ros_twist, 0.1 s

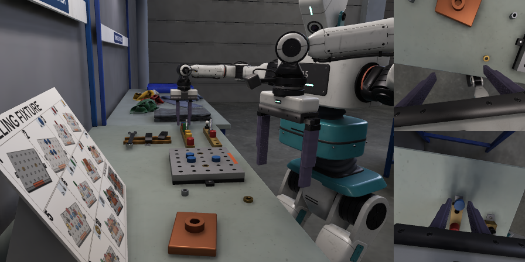R 307 -609 37, 0 0 -100, -95 31 0, 42. L 451 272 128, 0 0 -100, 0 -100 0, 128. Base. Camera 895 758 372, -42 -87 -25, -90 43 2

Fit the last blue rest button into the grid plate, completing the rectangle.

right_twist: {linear: {x: 0.000, y: 0.000, z: 0.000}, angular: {x: 0.00, y: 0.00, z: 0.00}}
right_gripper: {position: 0.002}
left_twist: {linear: {x: 0.000, y: 0.000, z: 0.000}, angular: {x: 0.00, y: 0.00, z: 0.00}}
left_gripper: {position: 0.128}
cmd_vel: {linear: {x: 0.000, y: 0.000}, angular: {z: 0.00}}
